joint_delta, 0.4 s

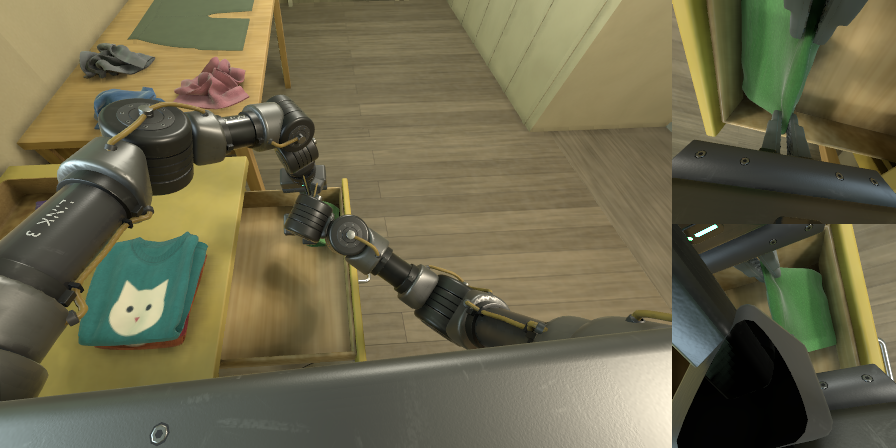R joints 25 -1 -49 95 -11 -94 64, 516 21 772, 46 3 -89, -4 -100 -5, 9. L joints 80 -3 -109 56 -62 -5 -31, 619 19 770, 18 -6 -98, 3 100 -5, 9. Torso joints 722. Base. Head -6 57. Camera 120 -7 1404, 54 -5 -84, -10 -100 0

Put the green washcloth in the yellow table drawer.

R509488469454514544525497 L485531493516521490484497 B500500500 E501500
